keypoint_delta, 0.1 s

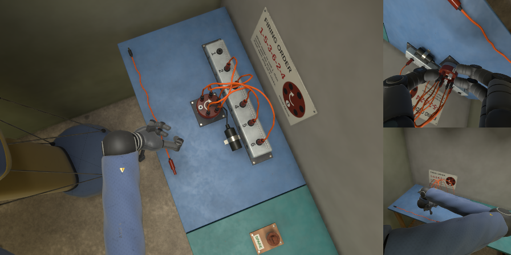R -72 948 143, 57 79 24, -74 36 57, 32, tips 0 -28 159, 15 27 160, -15 26 160. Base. Camera 1121, 0 98 18, 100 0 0

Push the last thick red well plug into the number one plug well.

R500502488497508477499505495t500500500i500500500m500501500 B500500500
